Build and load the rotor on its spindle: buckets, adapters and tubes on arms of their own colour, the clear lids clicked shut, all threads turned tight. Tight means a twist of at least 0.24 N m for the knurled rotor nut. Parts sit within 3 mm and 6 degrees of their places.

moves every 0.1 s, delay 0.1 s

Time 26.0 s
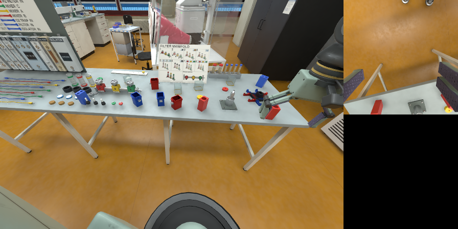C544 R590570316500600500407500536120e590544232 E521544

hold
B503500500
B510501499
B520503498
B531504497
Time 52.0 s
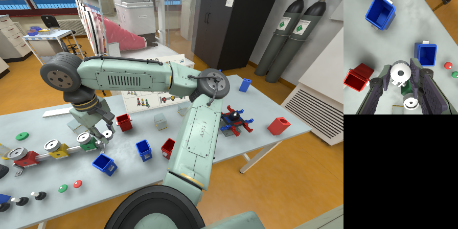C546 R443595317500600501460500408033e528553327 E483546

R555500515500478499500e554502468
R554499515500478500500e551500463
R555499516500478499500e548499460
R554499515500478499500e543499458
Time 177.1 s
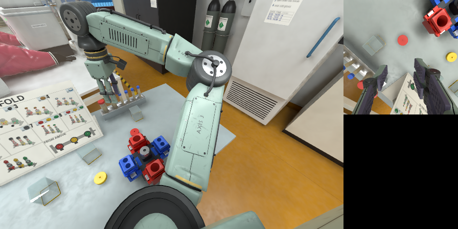C546 R440574352500600499499499400048e521540324 E483546

R456484533501477501500e442499508
R456484533501479500500e437498503
R458485531502481500500e436497497
R462487529502484500500e437498491
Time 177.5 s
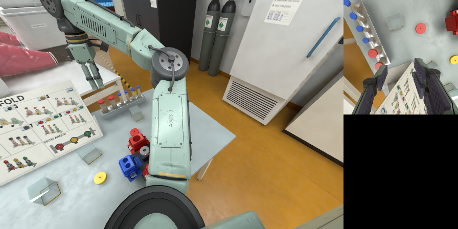C546 R421567366500600498533498406048e495540328 E483546

R466490527502488501500e436497487
R472497522502492500500
R478503517502495500500
R488504510
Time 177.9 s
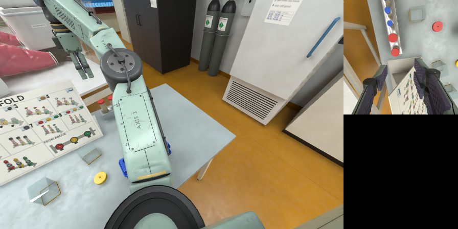C546 R406562376500600499550499414048e468539322 E483546

hold
hold
hold
hold
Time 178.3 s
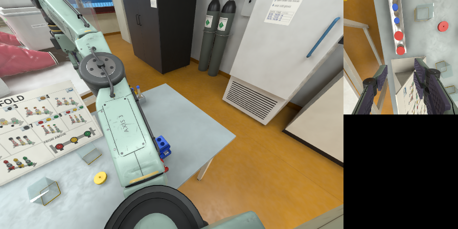C546 R403563379500600500552500414048e460540320 E483546

R500511501
R501523501
R501533501
R501539500
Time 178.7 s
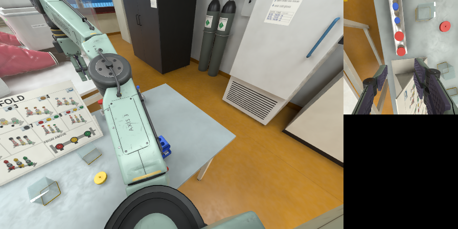C546 R403568379500600500552500414048e465542323 E483546

R500540499
R501541499e520517512
R500541500e517516509
R501540500
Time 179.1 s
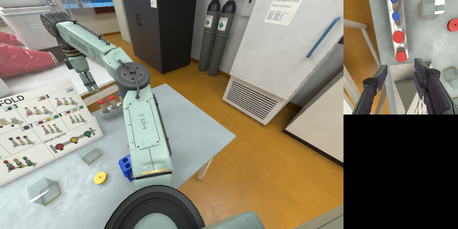C546 R403585379500600500552500414048e474550329 E483546

R500539500
R500535500
R500528500
R500518500
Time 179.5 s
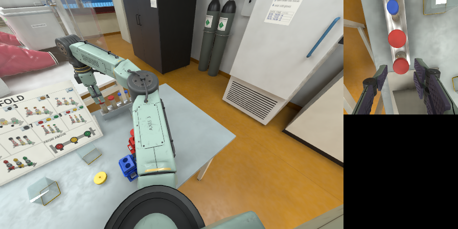C546 R403601379500600500552500414048e479558333 E483546

R500509500
R500503500
hold
hold
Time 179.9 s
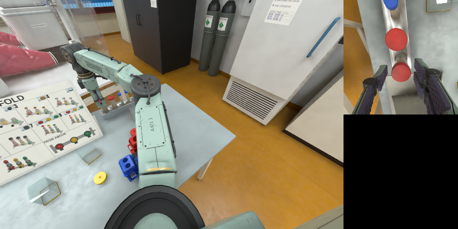C546 R404606379500600500552500414048e480561333 E483546

R500500500500500500460
R500500500500500500460
R500500500500500500460
R500500500500500500460
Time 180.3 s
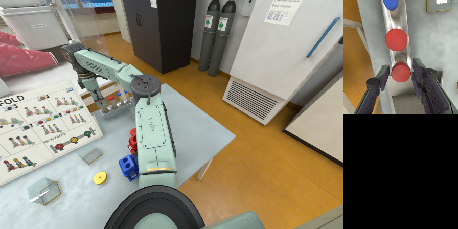C546 R404606379500600500552500414037e480561333 E483546

hold
hold
hold
hold
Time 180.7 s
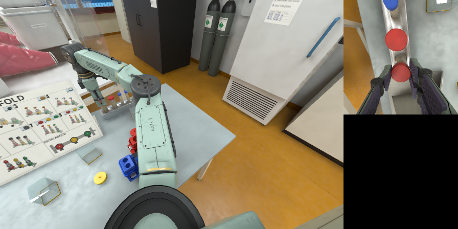C546 R404606379500600500552500414031e480561333 E483546

R500494500
R500485500e498489497
R500471500
R500458500
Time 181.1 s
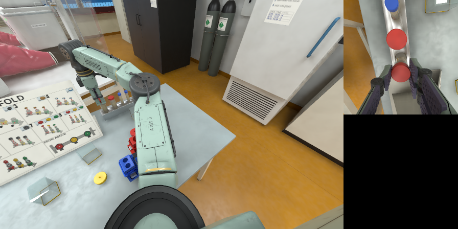C546 R404602379500600500552500414030e480559333 E483546

R500450500500499500500
R500447500
R500445500e478472484
R499447500500499499500e471472479
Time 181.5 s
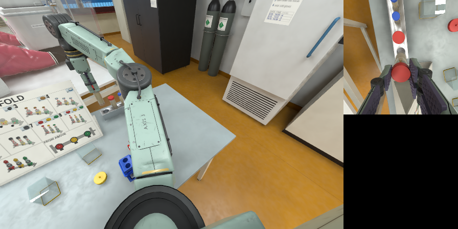C546 R404581379500600500552500415030e474550329 E483546

R502446498e470474477
R506449494500499500500e476475478
R511460489501499500500e501476487
R517477483501499500500e533482503
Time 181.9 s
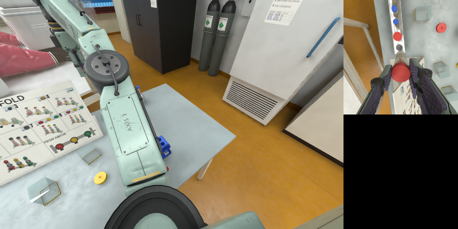C546 R405562378500600499553500415030e463539320 E483546

R522493480e549488512
R524498478499499500500
R529502472
R535507465499498500500
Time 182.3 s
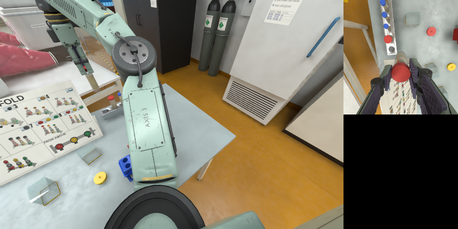C546 R414555368500600501555501416030e480532322 E483546

R540511462e564498500
R540512462498499500500e560499495
R539512461498499500500e555501493
R539512461e551503491
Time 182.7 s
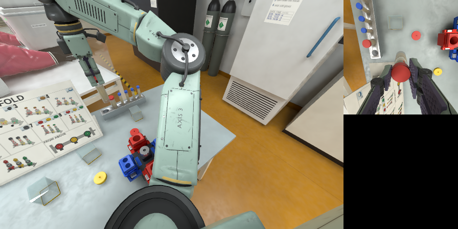C546 R428559355500600501556501417030e506531323 E483546

R539512462499499500500e548505489
R539512462499498499500e546507487
R539512461e544508485
R538512462499499500500e543509483
